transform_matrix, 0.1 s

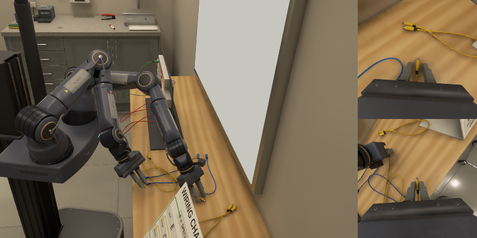R 425 -163 85, 53 -11 -84, -55 -80 -24, 11. L 656 -131 16, 49 -29 -82, -52 -85 -1, 30. Base. Camera 641 -1094 950, -8 86 -51, 99 11 4
right matrix: 0.646 -0.548 0.531 0.425 -0.590 -0.800 -0.108 -0.163 0.484 -0.243 -0.840 0.085; gripper: 0.011
left matrix: 0.699 -0.519 0.492 0.656 -0.428 -0.855 -0.293 -0.131 0.572 -0.005 -0.820 0.016; gripper: 0.030
base: 0.000 0.000 0.000

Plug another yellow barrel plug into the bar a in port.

right gripper: 0.000
left matrix: 0.699 -0.519 0.492 0.656 -0.428 -0.855 -0.293 -0.131 0.573 -0.006 -0.820 0.016; gripper: 0.000
